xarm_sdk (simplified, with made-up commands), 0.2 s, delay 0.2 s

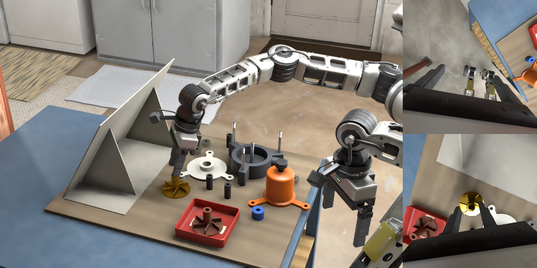R 647 -272 90, 27 -2 -96, -8 -100 0, 40. L 434 213 233, 0 0 -100, 0 -100 0, 110. Base. Camera 949 947 963, -25 -81 -52, -95 30 -1
right.set_servo_cartesian([647.3, -272.4, 90.0, -179.9, -15.8, -4.6])
right.set_gripper_position(309)
left.set_servo_cartesian([433.7, 212.5, 233.2, 180.0, -0.1, 0.0])
left.set_gripper_position(850)
base.move(0.0, 0.0, 0.0)

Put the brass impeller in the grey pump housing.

right.set_servo_cartesian([647.7, -272.4, 81.8, -179.9, -16.0, -4.7])
left.set_servo_cartesian([433.6, 212.5, 233.1, 180.0, 0.0, 0.0])
base.move(0.1, 0.0, 0.0)
